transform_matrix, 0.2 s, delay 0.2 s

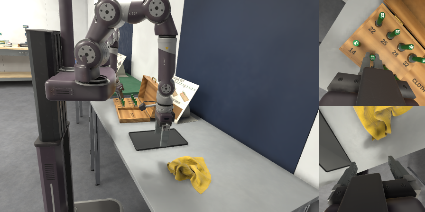R 338 -266 153, -1 0 -100, 1 -100 0, 94. L 210 544 62, 34 26 -91, 62 -78 1, 14. Base. Camera 128 -992 562, 24 91 -34, 97 -22 9
right matrix: 1.000 0.009 -0.005 0.338 0.009 -1.000 0.002 -0.266 -0.005 -0.002 -1.000 0.153; gripper: 0.094
left matrix: 0.708 0.621 0.336 0.210 0.565 -0.784 0.257 0.544 0.423 0.008 -0.906 0.062; gripper: 0.014
base: 0.000 0.000 0.000

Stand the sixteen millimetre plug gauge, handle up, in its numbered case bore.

right matrix: 1.000 0.009 -0.006 0.338 0.009 -1.000 0.003 -0.266 -0.005 -0.003 -1.000 0.153
left matrix: 0.708 0.620 0.337 0.211 0.565 -0.784 0.255 0.544 0.423 0.010 -0.906 0.061; gripper: 0.000
